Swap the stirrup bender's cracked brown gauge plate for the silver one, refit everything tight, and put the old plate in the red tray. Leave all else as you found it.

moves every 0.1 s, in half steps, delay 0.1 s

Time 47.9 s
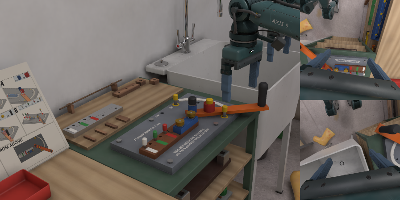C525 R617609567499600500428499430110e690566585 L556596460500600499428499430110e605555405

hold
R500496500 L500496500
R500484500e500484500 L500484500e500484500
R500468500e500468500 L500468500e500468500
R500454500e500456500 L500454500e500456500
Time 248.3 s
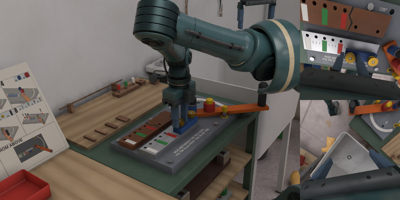C525 R596582576499600500404499474110e668539557 L518635492500600500555500583034e504541430

L500500500500382500500
L499500501500382500500
L500500500499380499500
L500500500499380499500e499504499
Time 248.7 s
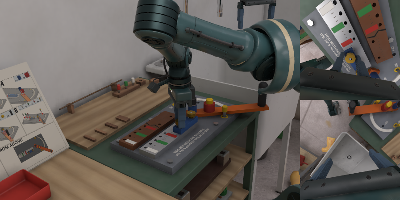C525 R596582576499600500404499474110e668539557 L518635492500600500471500596034e504540431

L499500499499380499500
L500500500499382499500
L500500500499380499500
L500500500499380499500
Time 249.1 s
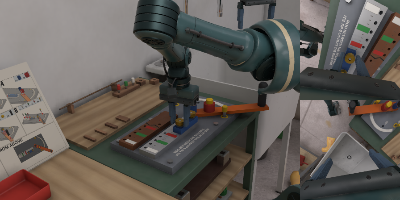C525 R596582576499600500404499474110e668539557 L518635492500600500408500540034e504540431

L500500500500380500500
L500500500499382501500
L500500500499382499500
L500500500499382499500
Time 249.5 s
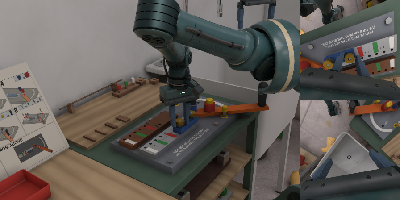C525 R596582576499600500404499474110e668539557 L518635492499600500411499455034e504540431

L500500500499380499500
L500500500499382499500
L500500500500380500500
L500500500500380500500
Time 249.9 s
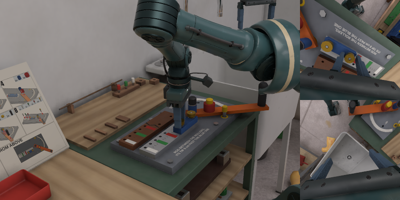C525 R596582576499600500404499474110e668539557 L518635492500600499476499403034e504539432

L500500500499380499500
L500500500499388499500
L500500500500428500500
L500500500500472500466
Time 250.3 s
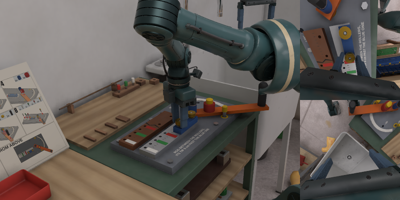C525 R596582576499600500404499474110e668539557 L518635492500600500558499418034e504538432

hold
hold
hold
hold
hold
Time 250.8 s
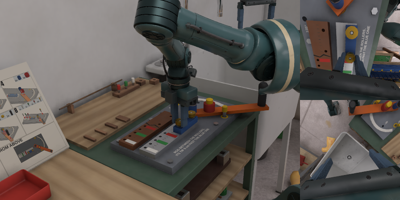C525 R596582576499600500404499474110e668539557 L518635492500600500568500426027e504538432

L501500499500548500500
L501500499501596501500
L501500499501616501500
L501500499501616501500
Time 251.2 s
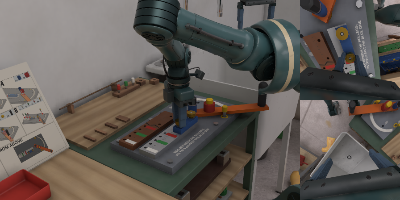C525 R595582577499600500404499474110e668539557 L518635492500600500530500405027e504538432

L501500499501620501500
L501500499503620500500
L501500499503620500500
L501500499501618501500
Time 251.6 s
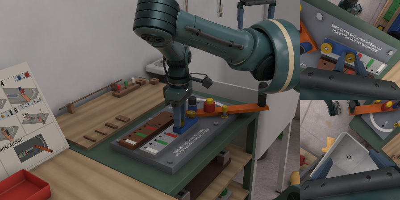C525 R596582577499600500404499474110e668539557 L518636493500600500448500415027e504539432

L500500497501618501500
L500500497500618500500
L500500497500618500500
L500500497500618500500
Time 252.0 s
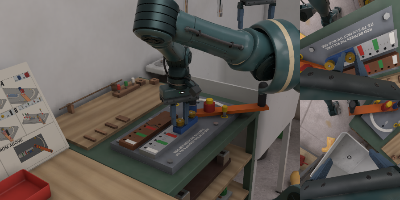C525 R596582576499600500404499474110e668539557 L518636493500600500401500484027e504540432

L499500496501618501500
L499500496501620501500
L499500496501620501500
L499500496501618501500
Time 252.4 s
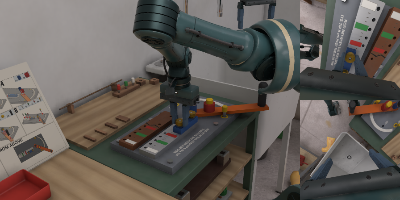C525 R596582577499600500404499474110e668539557 L519636493500600500424500564027e504540431

L497500497501618501500
L497500497503618503500
L497500497503618503500
L497500497503618503500
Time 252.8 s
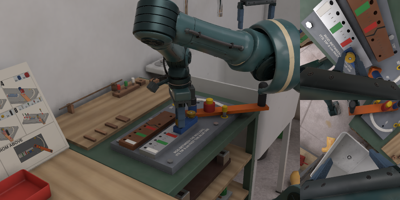C525 R596582577499600500404499474110e668539557 L519636492501600500498500600027e504541431

L497500500503618503500
L497500500501612501500
L499500499501574501500
L499500499500532500500
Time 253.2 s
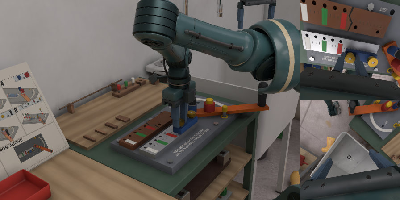C525 R596582576499600500404499474110e668539557 L518636492500600500569500572029e503541431

hold
hold
L499500499500502500510
hold
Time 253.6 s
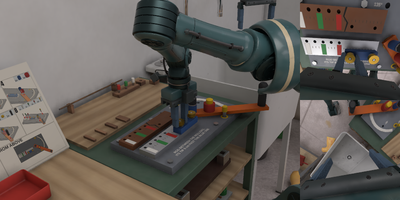C525 R596582576499600500404499474110e668539557 L518636492500600500573500568028e503541431

hold
hold
L500496500
L500484500
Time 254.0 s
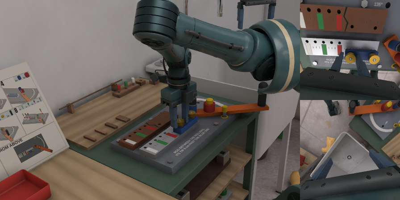C525 R596582576499600500404499474110e668539557 L518636492500600500574500567038e504541431

L500468503
L495460511501498501500
L486462523503496503487
L472478543503494503500
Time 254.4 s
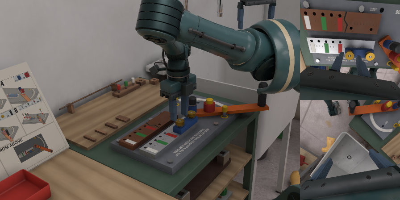C525 R596582576499600500404499474110e668539557 L518630493500600500574500568038e505539429

L461494563503494506500
L452502579504494507500
L445502589506494508500
L446502587507494507500
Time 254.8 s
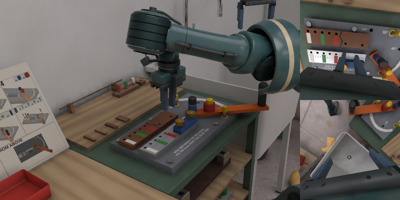C525 R595582576499600500404499474110e668539557 L509627508495600503570501571025e500547434

L450502580507492507500
L450502577507492510500e484678554
L446504584507492510500e503670578
L445502597507492510500e513624599
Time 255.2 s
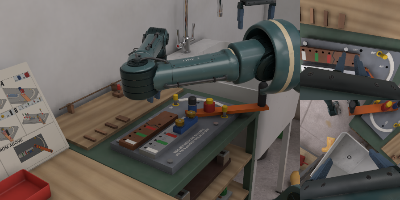C525 R595582576499600500404499474110e668539557 L497628524490599507566502575025e493577445

L445502600507492510500e517576600
L445500600507494510500e520550597
L443500598507494510500
L439500600509494511500
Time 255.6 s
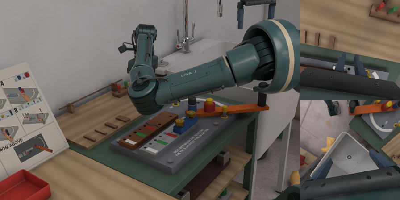C525 R596582576499600500404499474110e668539557 L487629542485598510562502578025e496597465

L439500600509492511500
L441498598509492511500
L441498601510494510500
L443498596510494510500
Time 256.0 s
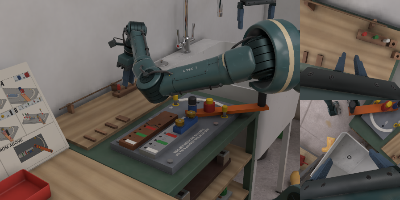C525 R596582576499600500404499474110e668539557 L473629565478597514557502582025e501598485

L448498586510494510500
L457498567507496510500
L471504544506496508500
L482506524
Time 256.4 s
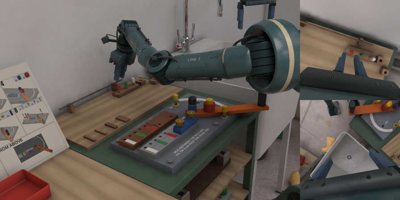C525 R596582576499600500404499474110e668539557 L463630580473595517554500584025e509592503

hold
hold
hold
hold
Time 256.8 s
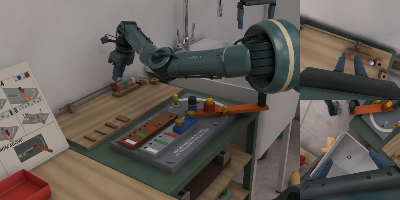C525 R596582576499600500404499474110e668539557 L462631582471594518553500585025e511590506

hold
L500522500
L501544501
L501554501
L501548501
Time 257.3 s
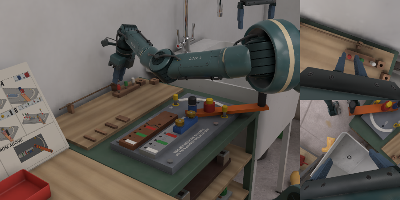C525 R596582576499600500404499474110e668539557 L462635582471594518553500585025e511592506

L501536501
L501526499
L500514500
L500504500
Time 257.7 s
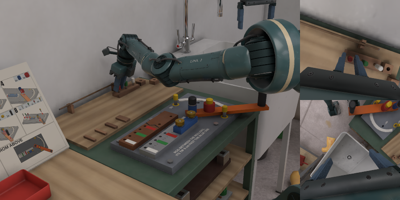C525 R596582576499600500404499474110e668539557 L462644582471594518553500585025e512595506

hold
L500498500500500500475
hold
L500500500
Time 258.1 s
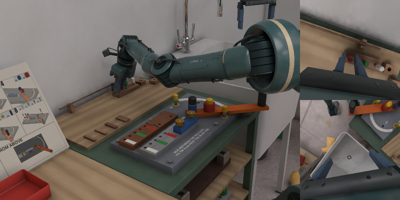C525 R596582576499600500404499474110e668539557 L462644582471594518553500585021e512595506

hold
L500498500
L500488500
L500478500
